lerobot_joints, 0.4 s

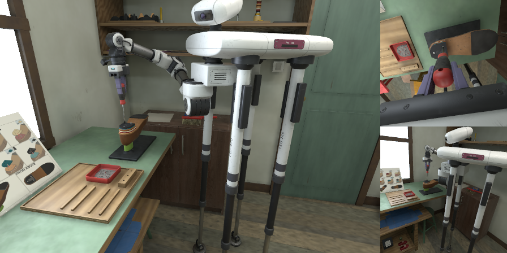R joints 92 110 -61 113 -57 109 59, 557 -186 325, -4 1 -100, -47 -88 0, 31. Torso joints 655. Base. Camera 567 874 521, -30 -89 -35, -95 31 2
{"j1.pos": 92.3, "j2.pos": 109.9, "j3.pos": -60.5, "j4.pos": 112.5, "j5.pos": -57.2, "j6.pos": 108.7, "j7.pos": 58.7, "grip.pos": 29, "t1.pos": 654.8, "forward.pos": 0.0, "left.pos": 0.0, "turn_left.pos": 0.0}

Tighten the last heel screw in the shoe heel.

{"j1.pos": 91.4, "j2.pos": 110.4, "j3.pos": -58.8, "j4.pos": 111.4, "j5.pos": -57.1, "j6.pos": 111.0, "j7.pos": 26.8, "grip.pos": 20, "t1.pos": 656.6, "forward.pos": 0.1, "left.pos": -0.1, "turn_left.pos": 0.0}
